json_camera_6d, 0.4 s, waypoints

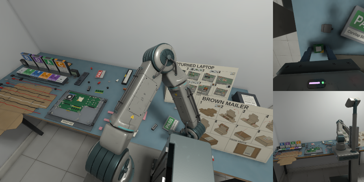R 258 321 727, 0 66 75, 17 -74 65, 49. Base. Head -74 49. Camera 771, 0 -66 -75
{"arm": {"position": [0.258, 0.321, 0.727], "rotation": [-0.986, -0.125, 0.109, 0.166, -0.739, 0.653], "gripper": 0.049}, "base": [0.000, 0.000, 0.000], "head": [-1.299, 0.851]}

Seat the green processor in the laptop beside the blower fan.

{"arm": {"position": [0.257, 0.320, 0.727], "rotation": [-0.988, -0.118, 0.104, 0.157, -0.740, 0.654], "gripper": 0.028}, "base": [0.000, 0.000, 0.000], "head": [-1.298, 0.850]}
